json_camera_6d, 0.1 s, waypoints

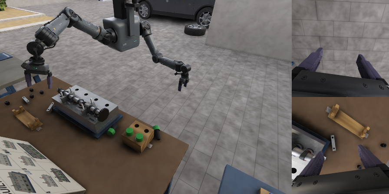R -603 -68 884, -17 90 40, -97 -9 -22, 94. L 360 -92 1533, -1 79 61, 67 -44 59, 94. Base. Camera 1526, 1 -79 -61
{"right": {"position": [-0.603, -0.068, 0.884], "rotation": [0.157, 0.431, -0.889, -0.972, -0.090, -0.216], "gripper": 0.094}, "left": {"position": [0.360, -0.092, 1.533], "rotation": [-0.739, -0.419, 0.528, 0.674, -0.444, 0.590], "gripper": 0.094}, "base": [0.000, 0.000, 0.000]}

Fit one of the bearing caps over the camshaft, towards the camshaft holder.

{"right": {"position": [-0.653, -0.054, 0.915], "rotation": [-0.060, 0.477, -0.877, -0.984, -0.174, -0.028], "gripper": 0.094}, "left": {"position": [0.360, -0.093, 1.533], "rotation": [-0.739, -0.419, 0.528, 0.674, -0.445, 0.590], "gripper": 0.094}, "base": [0.000, 0.000, 0.000]}
